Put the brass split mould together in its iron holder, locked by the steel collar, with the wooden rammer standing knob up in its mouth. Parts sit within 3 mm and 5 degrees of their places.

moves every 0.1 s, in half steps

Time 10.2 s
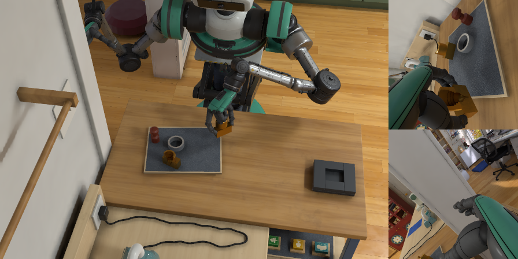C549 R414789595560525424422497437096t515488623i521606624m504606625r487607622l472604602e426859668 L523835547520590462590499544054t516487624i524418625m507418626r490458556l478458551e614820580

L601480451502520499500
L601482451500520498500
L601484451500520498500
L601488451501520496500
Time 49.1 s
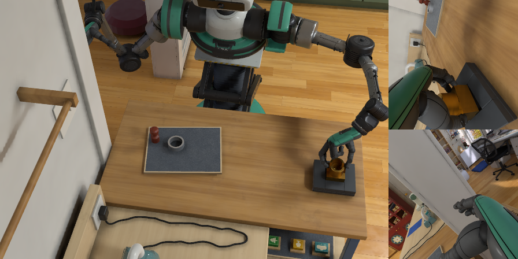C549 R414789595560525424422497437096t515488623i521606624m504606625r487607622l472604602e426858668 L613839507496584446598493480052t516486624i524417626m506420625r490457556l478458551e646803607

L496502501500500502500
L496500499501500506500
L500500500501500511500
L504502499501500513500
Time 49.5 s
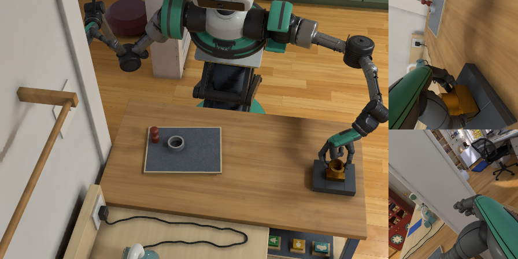C549 R414789595560525424422497437096t515488623i521606624m504606625r487607622l472604602e426858668 L612840507493584447598495480052t517486624i524417626m507420625r490457556l478458551e646804607

L507506498502500515500
L504508499
L502508499
L500508500
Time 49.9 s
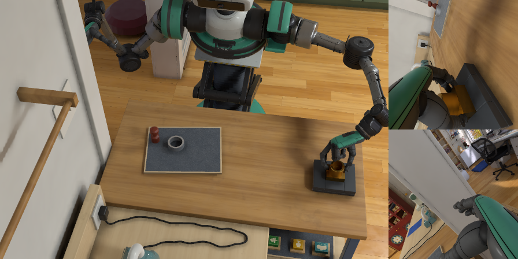C549 R414789595560525424422497437096t515488623i521606624m504606625r487607622l472604602e426858668 L613842507487584448598503480052t517486624i524417626m506420625r490457556l478458551e645805606

L500506500
L500506500
L500506500t500474495i498516498m500509498
Lt500490499i499506500m500503500
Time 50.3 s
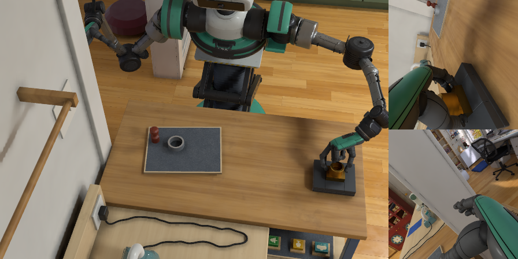C549 R414789595560525424422497437096t515488623i521606624m504606625r487607622l472604602e426858668 L613844507487584448598503480052t517486624i524417626m506420625r490457556l478458551e646805607

Lt500501500i500499500m500499500
Lt500501500i500499500
Lt500501500i500498500m500497500
L500502500t500502500i500498500m500496500
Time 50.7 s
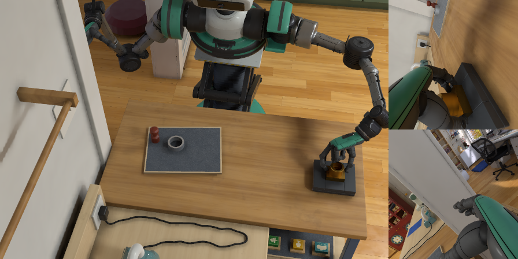C549 R414789595560525424422497437096t515488623i521606624m504606625r487607622l472604602e426858668 L613844507487584448598503480056t517488624i524415626m506420625r490457556l478458551e645805607

Lt500505500i500495500m500494500r500500501l500500501
Lt499507500m500493500r500500503l500501504
Lt499504500i499498500m500496500r500501503l500501503
Lt499501500i499502500m500499500r500502506l501502505
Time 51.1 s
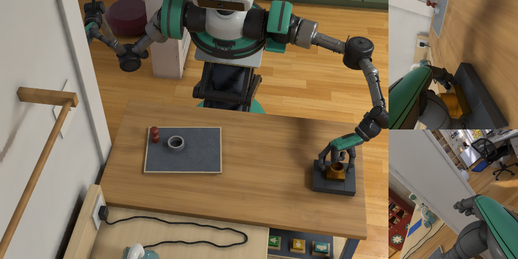C549 R414789595560525424422497437096t515488623i521606624m504606625r487607622l472604602e426859668 L613844507487584448598503480067t516494624i524411626m506412625r490458558l478459553e645805606

Lt499499500i500503500m500501500r500502505l501500503
Lr500500504l500500503
Lm500501500r500500502l500500502
Lr500500502
Ll501500501
L500496500t500502500i500497500m500497500r500500502l501500501
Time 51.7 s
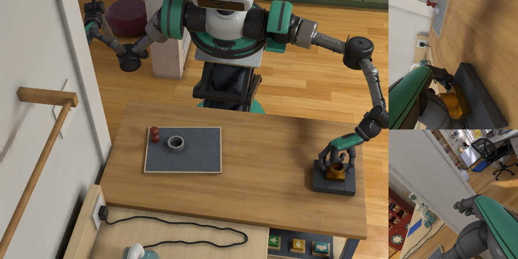C549 R414789595560525424422497437096t515488623i521606624m504606625r487607622l472604602e426858668 L613844507487584448598503480065t515494624i524413626m506413625r490460565l478460558e645805606

L500478500
L498456501t500502500
L482434508500504500500t500503500i500497500m500497500l500501501
L460422513502508500500t500503500m500498500
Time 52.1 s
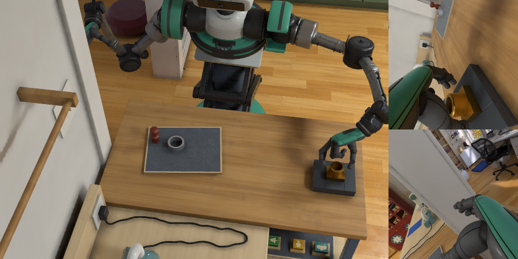C549 R414789595560525424422497437096t515488623i521606624m504606625r487607622l472604602e426858668 L612836507487584448598503480071t515496624i524410626m506410625r490459566l479461559e645804606

L432428518502510499500t500503500i500497500m500497500
L412444522502512499500t500502500e493484488
L399462525502514499500m500499500
L395472526502514499500
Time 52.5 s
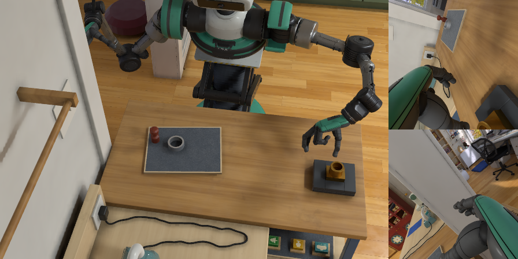C549 R414789595560525424422497437096t515488623i521606624m504606625r487607622l472604602e426858668 L598825511484585450596503473076t515499624i524407626m506407625r490460566l478461560e644801604

L392482529502516499500
L392486529502516500500
L390492529502514500500
L390496527502514499500e476492471
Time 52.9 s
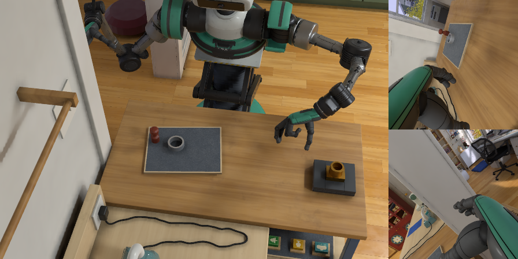C549 R414789595560525424422497437096t515488623i521606624m504606625r487607622l472604602e426858668 L576822517480586453593502463077t515499624i524407626m506407625r490460566l478461560e640801599

L390500527502514499500e471490466
L392500529500516500500e466492463
L392504529500514500500e465496465
L392502527500514500500
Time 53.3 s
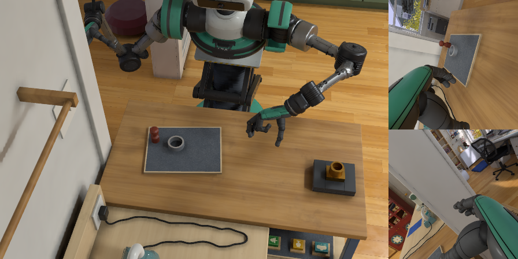C549 R414789595560525424422497437096t515488623i521606624m504606625r487607622l472604602e426858668 L551822523475587456588501453077t515499624i524407626m506407625r490460566l478461560e634799592

L392510527502514499500
L390508527502514499500
L392510527502514499500e442494459
L392512527500516498500e439492462
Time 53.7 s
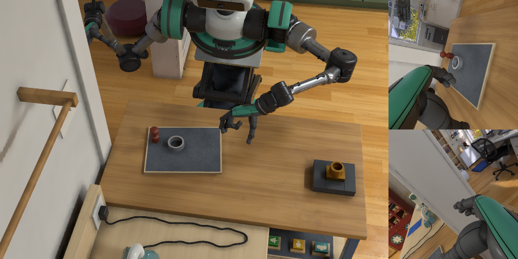C549 R414789595560525424422497437096t515488623i521606624m504606625r487607622l472604602e426859668 L529824529473588461583501444077t515499624i524407626m506407625r490460566l478461560e623799583

L392514527500516498500e433494463
L392516529500514498500e428498466
L392518527500514498500e423502469
L394520528500514500500e420502472
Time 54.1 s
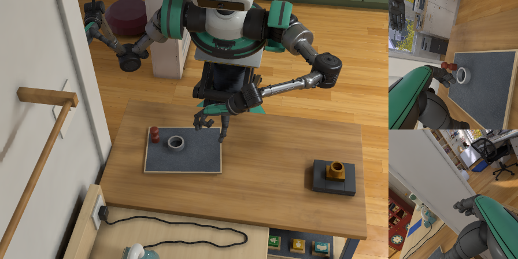C549 R414789595560525424422497437096t515488623i521606624m504606625r487607622l472604602e426858668 L506827534470589464577500436077t515499624i524407626m506407625r490460566l478461560e607798575

L397526526500514500500e417504476
L401526525500512500500e418504482
L419526521500510500500
L440526516500506500500
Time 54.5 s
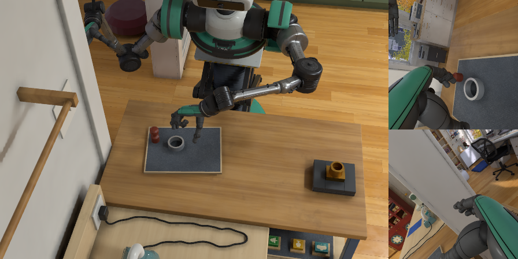C549 R414789595560525424422497437096t515488623i521606624m504606625r487607622l472604602e426858668 L488832539468589468571500430077t515499624i524407626m506407625r490460566l478461560e591799571

L469520509
L489508503
hold
hold
